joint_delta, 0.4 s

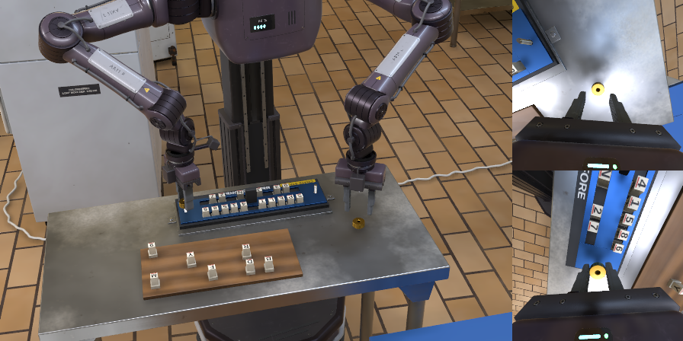R joints 85 80 -124 127 -57 -23 -149, 277 -309 53, 0 0 -100, 99 16 0, 29. L joints 82 19 -109 83 -68 -5 115, 482 68 61, 0 0 -100, 62 78 0, 44. Torso joints 878. Base. Camera 1735 -615 1118, -79 27 -55, 35 94 -4

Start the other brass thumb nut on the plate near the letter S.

R486490495487521495492471 B500500500
